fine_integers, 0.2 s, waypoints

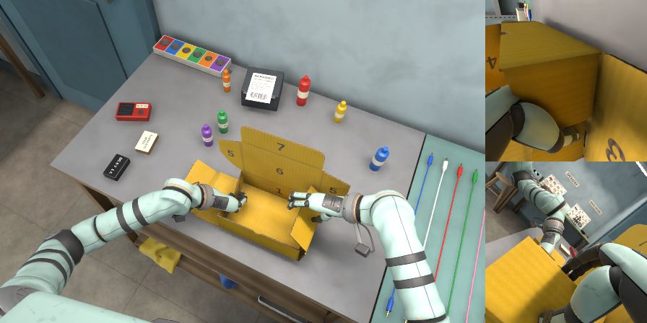R 515 -75 132, -1 37 -93, -2 93 37, 53, tips 13 7 105, 18 74 106, 3 73 105. L 527 110 21, 70 1 -71, -2 100 0, 0, tips 12 -35 104, 15 -45 104, 2 -43 105. Base. Camera 167 -96 903, 46 24 -86, 44 -90 -1
51531,-7526,13211,334,-30817,-5948,5328,1292,749,10474,1794,7350,10571,317,7324,10493,52692,11011,2149,-256,23624,98,0,1165,-3457,10353,1480,-4477,10429,173,-4343,10545,0,0,0

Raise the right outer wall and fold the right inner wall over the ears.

51604,-5634,13105,318,-30812,-5991,5094,1374,969,10474,1791,7370,10570,322,7266,10535,52874,11106,1365,-253,23365,116,0,1583,-5688,9286,1676,-3091,9770,385,-3433,10071,8,13,2
